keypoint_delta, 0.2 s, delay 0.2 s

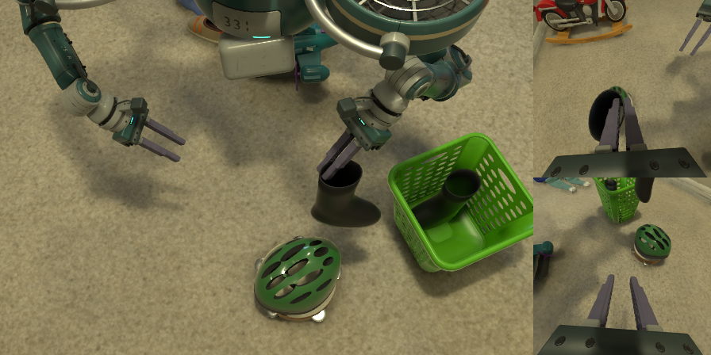R -248 1006 510, 64 76 -11, -23 5 -97, 28. L 62 883 398, -54 77 -34, -50 4 87, 7. Camera 1344, -5 92 40, 100 5 0

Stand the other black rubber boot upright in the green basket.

R500500500500500500500500500 L593489492525499460530499475
